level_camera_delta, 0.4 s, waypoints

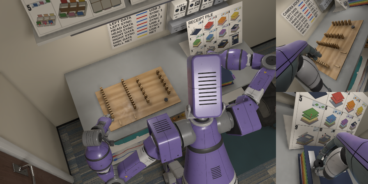R 402 1328 897, 0 100 0, 34 0 94, 15, tips 15 32 124, 24 64 126, 6 59 125, -10 43 57. L -193 1177 397, 0 100 0, -20 0 -98, 96, tips 15 12 123, 21 -106 124, 4 -106 125, -13 -107 122. Base. Camera 1432, -3 89 46, 100 4 0

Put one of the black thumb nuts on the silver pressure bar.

R501507500500500500486t500502499i500496499m500501500r500499504 L500500500
